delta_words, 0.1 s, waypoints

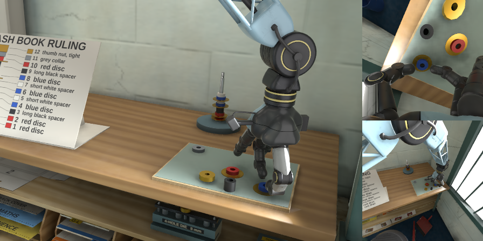R 198 358 683, -1 100 4, -12 -4 99, 33, tips 0 -29 158, 30 125 157, 0 27 160, -30 125 157. Base. Camera 385, 1 32 95, 100 -5 0

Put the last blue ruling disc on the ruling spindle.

R down 5 tipaway 0 close 6t500504500i500499501m500496499r500499501
